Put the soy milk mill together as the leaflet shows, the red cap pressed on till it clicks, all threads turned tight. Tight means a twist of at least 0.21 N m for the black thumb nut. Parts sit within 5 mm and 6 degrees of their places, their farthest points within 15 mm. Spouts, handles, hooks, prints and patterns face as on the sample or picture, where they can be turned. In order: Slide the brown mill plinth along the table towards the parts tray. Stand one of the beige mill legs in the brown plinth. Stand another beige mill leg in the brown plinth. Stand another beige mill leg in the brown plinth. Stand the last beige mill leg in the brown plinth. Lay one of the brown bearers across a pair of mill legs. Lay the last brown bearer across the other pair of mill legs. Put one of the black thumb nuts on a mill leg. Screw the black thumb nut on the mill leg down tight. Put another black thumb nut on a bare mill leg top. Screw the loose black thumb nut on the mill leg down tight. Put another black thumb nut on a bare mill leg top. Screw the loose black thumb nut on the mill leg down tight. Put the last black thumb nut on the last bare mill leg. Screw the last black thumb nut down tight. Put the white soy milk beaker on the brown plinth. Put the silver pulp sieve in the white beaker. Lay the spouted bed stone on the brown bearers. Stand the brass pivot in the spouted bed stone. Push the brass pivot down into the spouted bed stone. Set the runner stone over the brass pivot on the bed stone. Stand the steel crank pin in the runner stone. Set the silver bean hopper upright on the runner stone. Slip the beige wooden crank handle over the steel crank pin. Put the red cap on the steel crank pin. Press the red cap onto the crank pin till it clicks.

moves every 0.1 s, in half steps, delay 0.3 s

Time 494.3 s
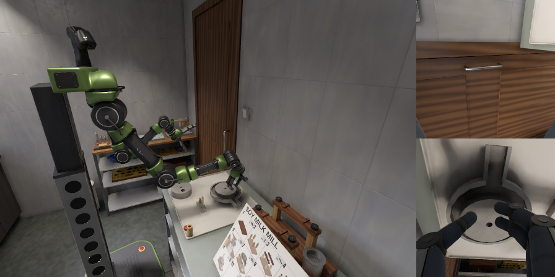C521 R541670493490598516416500446023t500479646i512520647m488520647e448625456 L479622571592533519467594497126t500603627i512398629m488398629e365636546

B510515476
B504507489
hold
hold
hold
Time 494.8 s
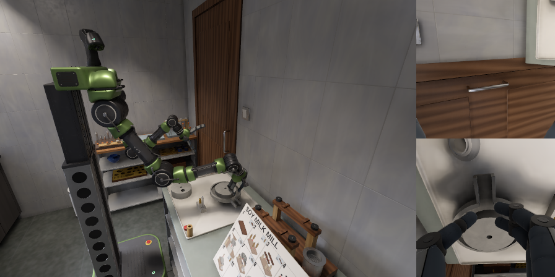C521 R542669484492598517410500457023t500479646i512520647m488520647e445625459 L490621569594533508467594501126t500603627i512398629m488398629e373636558

hold
hold
hold
hold
hold
